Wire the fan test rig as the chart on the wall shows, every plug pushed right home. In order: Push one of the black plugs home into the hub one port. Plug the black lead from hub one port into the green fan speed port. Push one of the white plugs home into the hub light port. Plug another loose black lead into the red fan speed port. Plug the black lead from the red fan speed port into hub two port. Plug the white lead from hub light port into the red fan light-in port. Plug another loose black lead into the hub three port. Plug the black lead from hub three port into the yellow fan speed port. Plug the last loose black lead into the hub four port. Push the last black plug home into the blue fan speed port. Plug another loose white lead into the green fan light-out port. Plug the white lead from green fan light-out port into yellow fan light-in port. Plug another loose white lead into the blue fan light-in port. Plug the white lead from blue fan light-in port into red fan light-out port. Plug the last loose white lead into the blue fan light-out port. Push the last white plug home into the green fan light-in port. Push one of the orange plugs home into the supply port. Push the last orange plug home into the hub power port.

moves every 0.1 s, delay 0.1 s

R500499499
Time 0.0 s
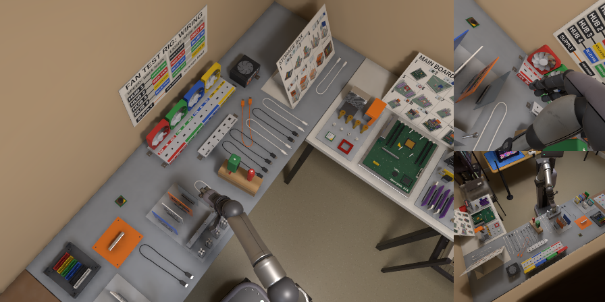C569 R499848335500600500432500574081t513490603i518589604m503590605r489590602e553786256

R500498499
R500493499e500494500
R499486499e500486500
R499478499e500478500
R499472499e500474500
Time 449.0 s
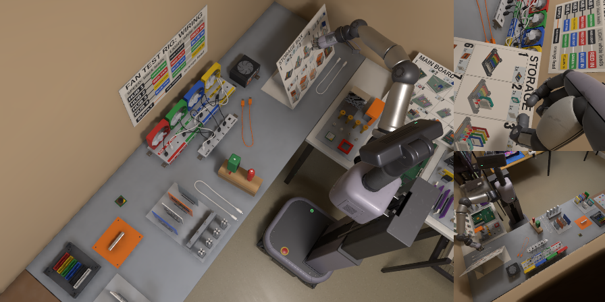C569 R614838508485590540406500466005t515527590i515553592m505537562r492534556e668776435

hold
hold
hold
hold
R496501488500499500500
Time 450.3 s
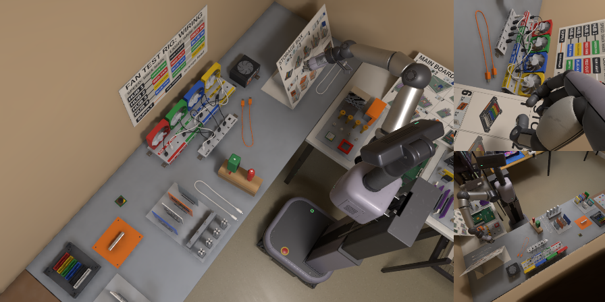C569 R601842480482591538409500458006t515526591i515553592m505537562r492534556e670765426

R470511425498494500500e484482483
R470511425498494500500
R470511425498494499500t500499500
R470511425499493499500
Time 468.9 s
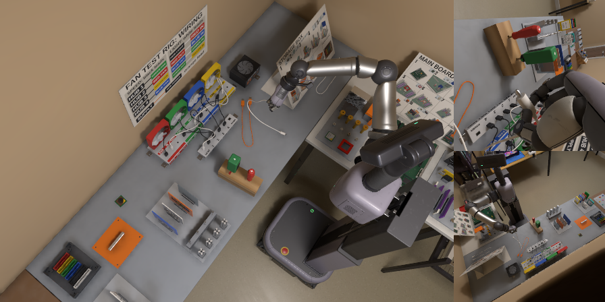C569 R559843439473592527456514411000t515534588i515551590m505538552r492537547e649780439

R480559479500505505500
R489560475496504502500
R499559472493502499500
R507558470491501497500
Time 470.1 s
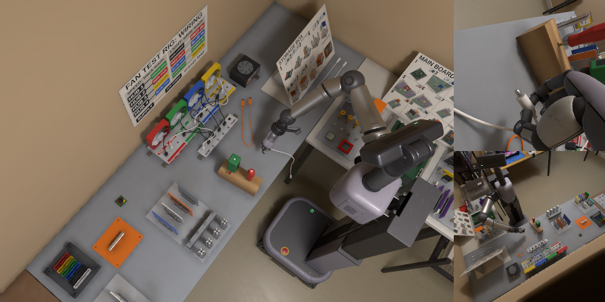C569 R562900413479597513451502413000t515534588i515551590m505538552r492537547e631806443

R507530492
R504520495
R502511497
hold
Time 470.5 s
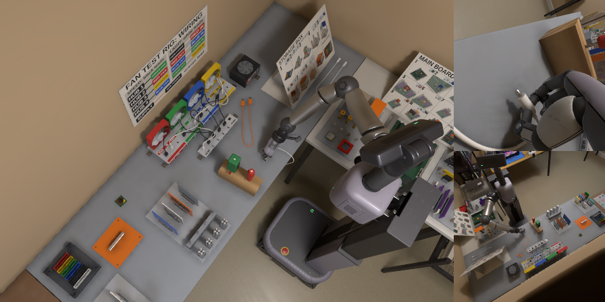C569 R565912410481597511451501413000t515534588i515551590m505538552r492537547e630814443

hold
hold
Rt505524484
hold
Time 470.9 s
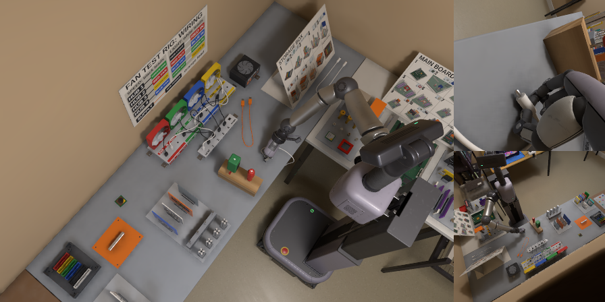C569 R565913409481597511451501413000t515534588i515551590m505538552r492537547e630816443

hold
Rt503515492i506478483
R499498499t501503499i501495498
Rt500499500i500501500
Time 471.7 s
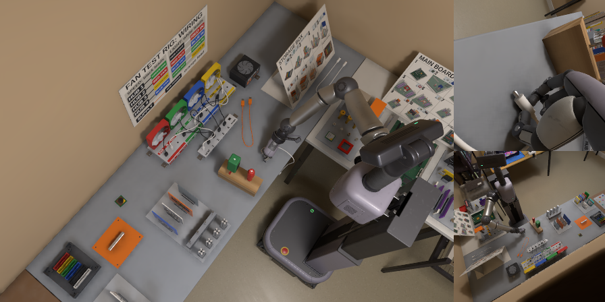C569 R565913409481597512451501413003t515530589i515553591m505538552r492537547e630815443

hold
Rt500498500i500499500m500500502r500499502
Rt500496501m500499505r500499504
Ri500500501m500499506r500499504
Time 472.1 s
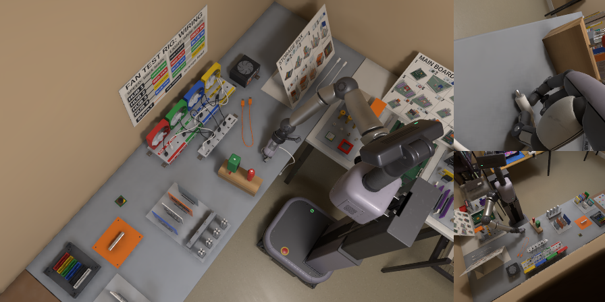C569 R565913409481597512451501413003t515530589i515554591m505537553r492536547e630815443

Rr500499504
Rm500500503
Rm500500501
hold
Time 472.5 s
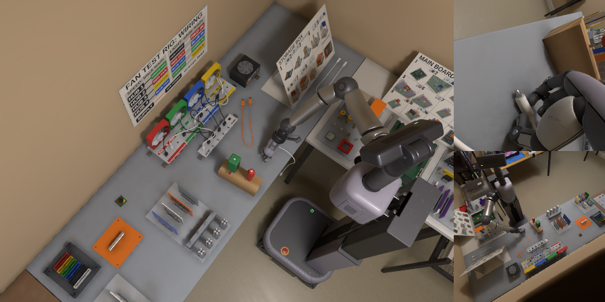C569 R565913409481597511451501413006t515526590i515554592m505536559r492535552e630815443

hold
hold
hold
hold
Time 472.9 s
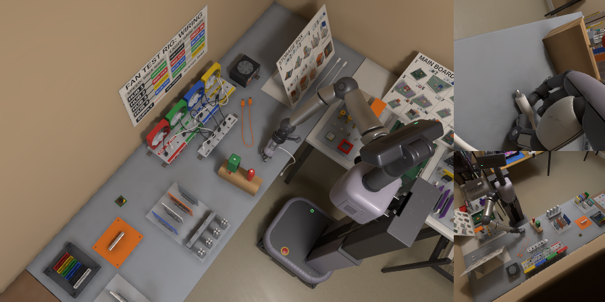C569 R565913409481597511451501413007t515526590i515554592m505536559r492535553e630815443

hold
hold
hold
hold
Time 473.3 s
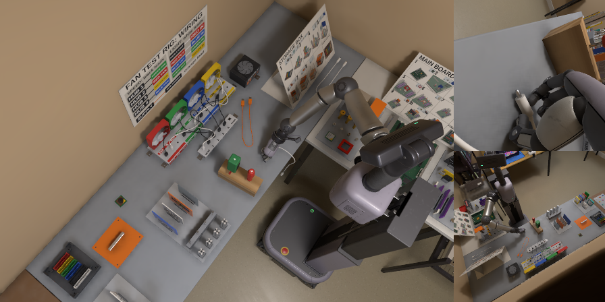C569 R565913409481597511451501413007t515526590i515554592m505536559r492535553e630815443

hold
R500499499498500497500t500499500
R500499499495501493500
R499499499493501488500
R499499498491502485500
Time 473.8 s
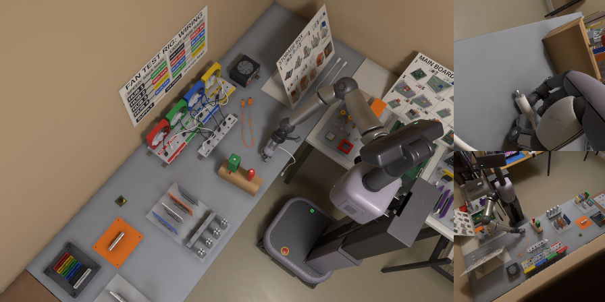C569 R565913409483598509451500413007t515525590i515554592m505536559r492535553e629816443

R499499498489503482500m500500501
R499499498488503480500i500501500m500500502r500499501
R498499499488503479500r500499502
R498499499488503479500t500499501m500500502
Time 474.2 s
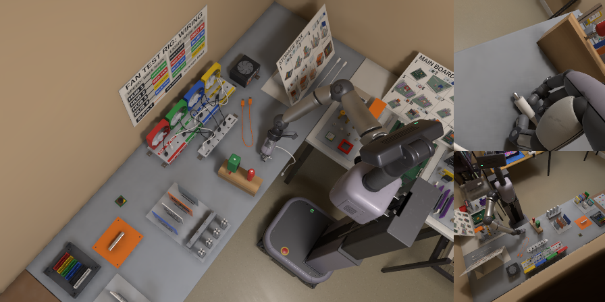C569 R565913409502600497449499414007t515525590i515554592m505536560r492534553e626818442

R498499499487503479500
R498500499487503479500r500500501
R499501499488503479500
R499501499488503479500
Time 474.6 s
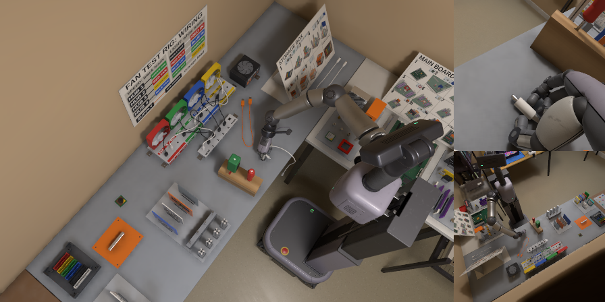C569 R565913409525595481445498416009t515524591i515555592m505536562r492534555e619823438

R499500499490503482500
R499499498491503485500
R500499498494502490500
hold
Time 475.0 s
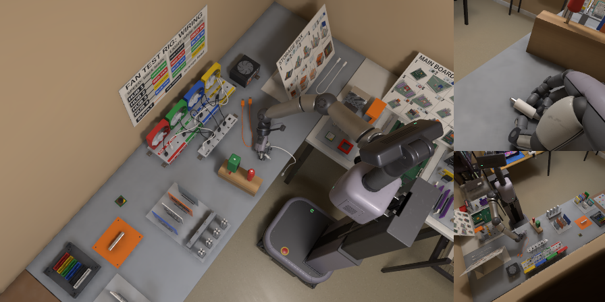C569 R566913408544584468442499418009t515524591i515555592m505536562r492534555e613830432

hold
hold
hold
hold
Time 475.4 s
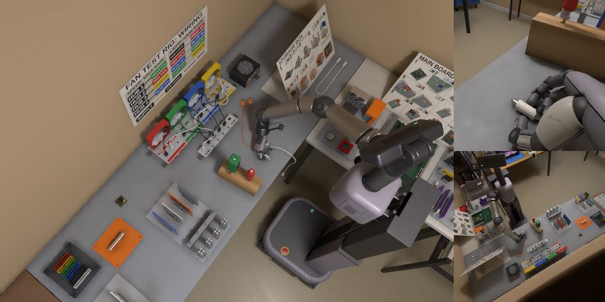C569 R566913408547581465441499419009t515524591i515555592m505536562r492534555e611832431

hold
R500500500
R501500501
hold
hold
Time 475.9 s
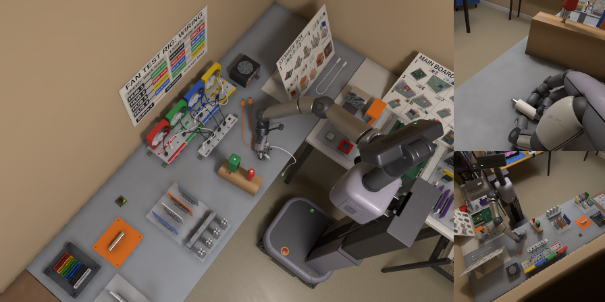C569 R566913408547581465441499419009t515524591i515555592m505536562r492534555e611832431

hold
hold
hold
R499499499501503500500
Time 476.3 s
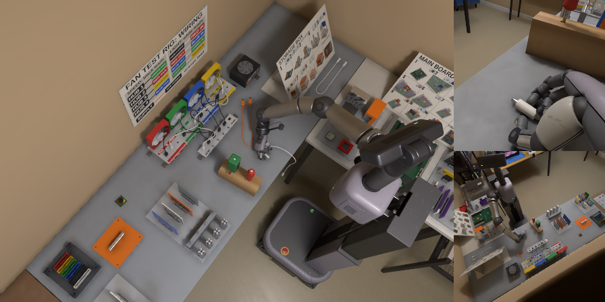C569 R566913408547581465441499419009t515524591i515555592m505536562r492534555e612832431

R498500499501507500500
R498500499501509499500
R498500499500510499500
R498500499500508500500
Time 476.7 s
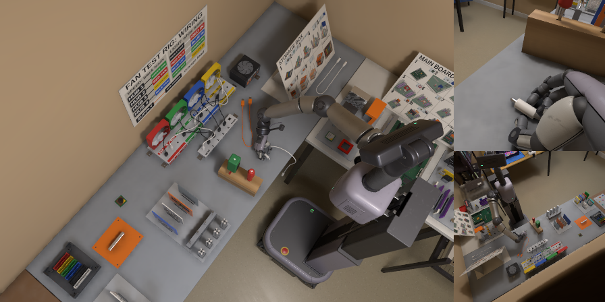C569 R565913408545581463437500422009t515524591i515555592m505536562r492534555e613831432

R499499499500506500500
R499499499
hold
hold
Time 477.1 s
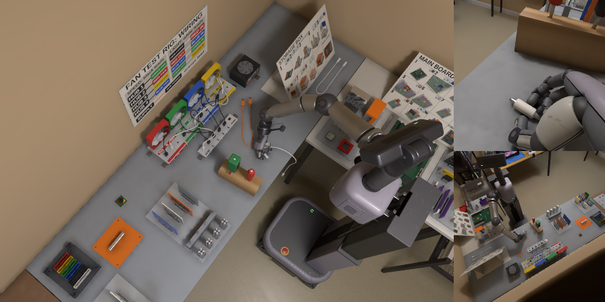C569 R565913408543581459431500428009t515524591i515555592m505536562r492534555e614830433

Rt500504500i500496500
Rt500505500i500495500
Ri500495500
Ri501495500
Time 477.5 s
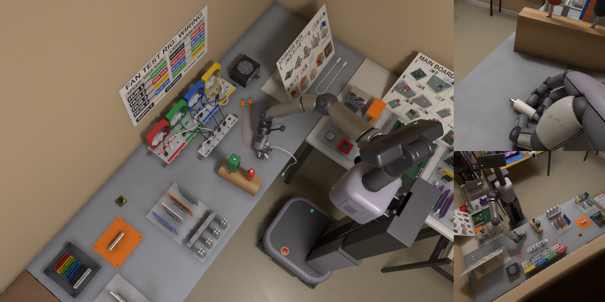C569 R565913408543581459431500428005t515527591i515552592m505536562r492534555e614830433

Rt500503497i501494497
Rt502516489i504483488m500500498r500500498
Rt504527478i506476477m500500497
Rt505529476i507474474r500500497
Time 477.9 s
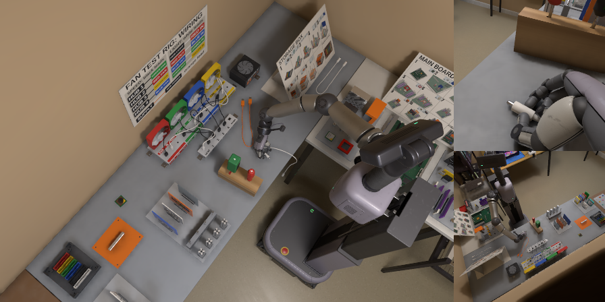C569 R565913408543581459431500428001t515529590i515548591m505536562r492534555e614830433

Ri507473474m500500497
Rt505526480i507474478r500500498
Rt504522484i506476481m500500497r500500498
R500500499t503518488i505479485r500500498
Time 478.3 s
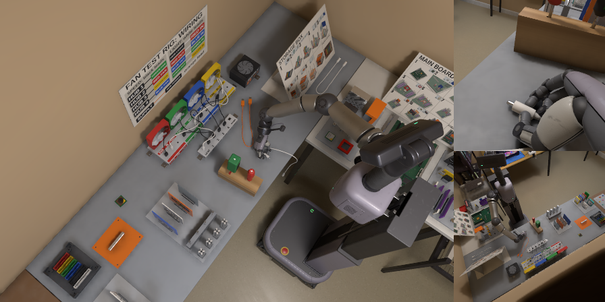C569 R565913408543581459431500428000t514531590i515549592m506536558r492534552e615830433

Rt503514491i504483488m500500497r500500498
Ri504483488r500500498
R501501499
Rm500501498r500501498
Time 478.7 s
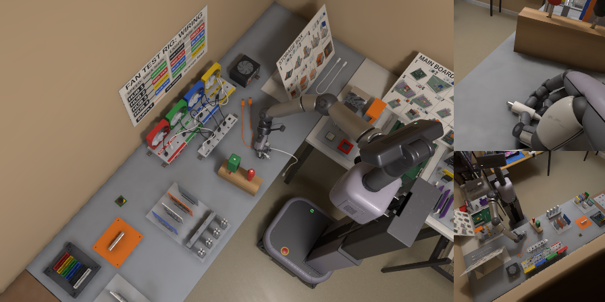C569 R565913408543581459431500428000t514530590i515549592m506536555r492534550e614830433

R501501499
Rt503518489i505481486
Rt503521486i505478482r500501499
Rt504524483i506476479
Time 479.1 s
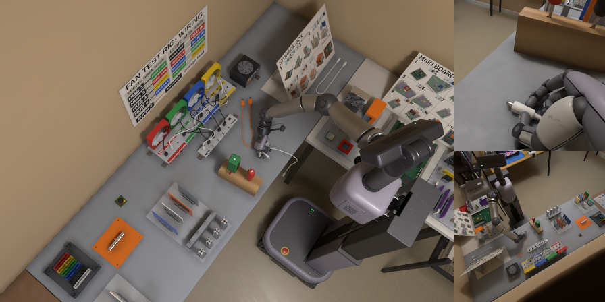C569 R565913408543581459431500428001t515530590i515549592m506537553r492535548e614830433

Rt505526479i507474475r500501499
R500501499t506529476i508473472
Rt506529475i508472470
Rt506530474i509471469
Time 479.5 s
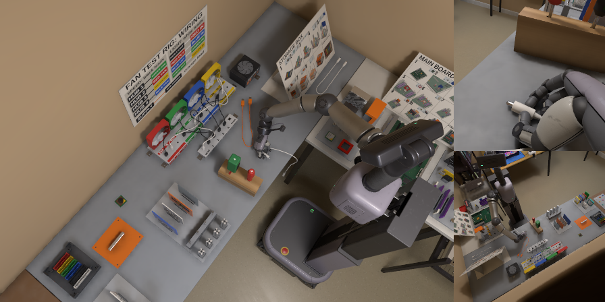C569 R565913408543581459431500428000t515530590i515549592m506537553r492536547e614830433

hold
R500495499501500501500
R500484498502500502500
R500468498503500503500t506527476i509470469
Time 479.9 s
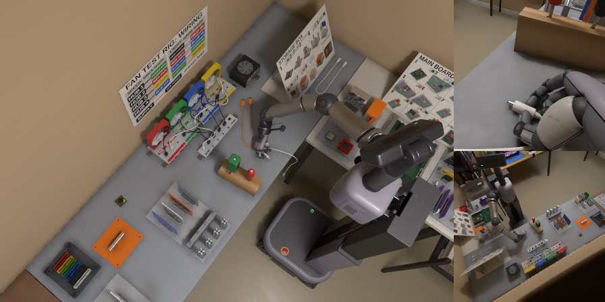C569 R565913408542581459431500428000t514532590i515550592m506537553r492536547e615830433

R501451498504499505500t505524480i508471473m500501499r500501499
R502437499506499507500t504520485i507473478m500501498
R502428499508499510500t504517488i506476482
R503423500511498514500t504519486i506474480
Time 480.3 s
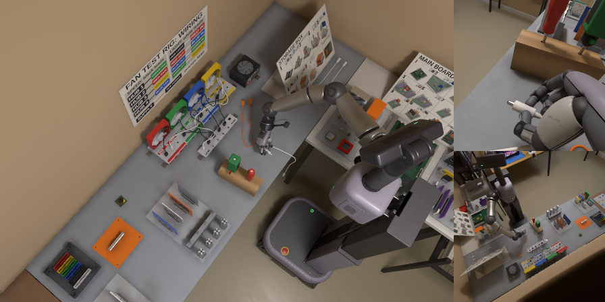C569 R565897409537586465431500427000t514532590i515550592m506538551r492537546e619817438

R504421501514498517500t505524481i507474476m500500501
R505421502516497520500t506527477i508473473r500500501
R506421503518497523500t506530474i508472469
R507422504519497525500t507530472i509471467e557452497
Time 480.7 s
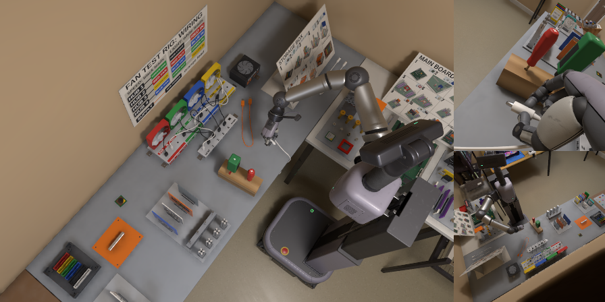C569 R565871410520596481433499426001t514530591i515549593m506538552r492537546e632795441

R507422505519497527500e559459493
R507425505518497526500e557468491
R506430504517497524500t506528474e552475489
R505440504515498521500
